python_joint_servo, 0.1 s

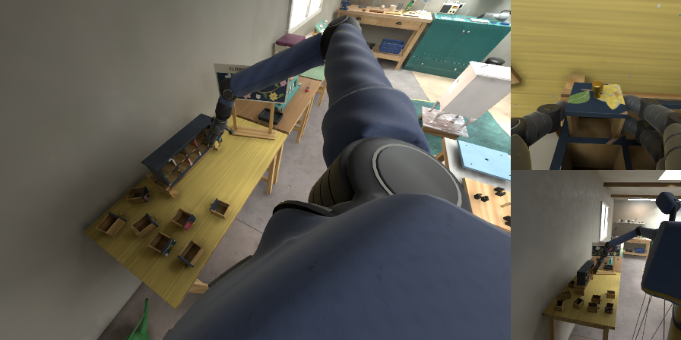R joints 97 60 -122 102 -42 -11 23, 821 -424 159, 39 12 -91, -28 96 1, 69, tips 0 -46 176, 15 45 178, -15 45 178. Torso joints 906. Base. Camera 110 -61 863, 43 -42 -80, -70 -71 0
arm.servo_j([1.699, 1.039, -2.136, 1.785, -0.727, -0.200, 0.394])
arm.gripper.move(0.069)
arm.move_thumb(0.000, -0.046, 0.176)
arm.move_index(0.015, 0.045, 0.178)
arm.move_middle(-0.015, 0.045, 0.178)
torso.move(0.906)
base.move(0.000, 0.000, 0.000)

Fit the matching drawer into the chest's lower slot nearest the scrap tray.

arm.gripper.move(0.077)
arm.move_thumb(0.000, -0.051, 0.176)
arm.move_index(0.015, 0.050, 0.178)
arm.move_middle(-0.015, 0.050, 0.178)
